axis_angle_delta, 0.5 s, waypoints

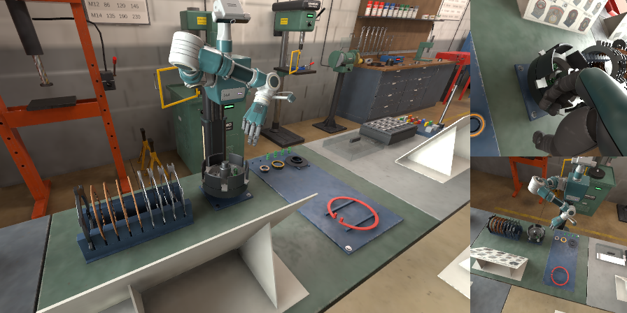R 460 -88 145, -12 -12 -99, 67 -74 0, 28, tips 15 25 124, 24 68 125, 7 68 125, -10 40 66, -21 39 60. Base. Camera 1120 -559 524, -75 44 -49, 50 87 2

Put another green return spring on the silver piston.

position: -5.4 12.2 -6.5; rotation: 0.00 0.07 1.00 2.7; thumb: 0.0 0.0 0.0; index: 0.0 0.0 0.0; middle: 0.0 0.0 0.0; ring: 0.0 0.0 -0.1; little: 0.0 0.0 0.0
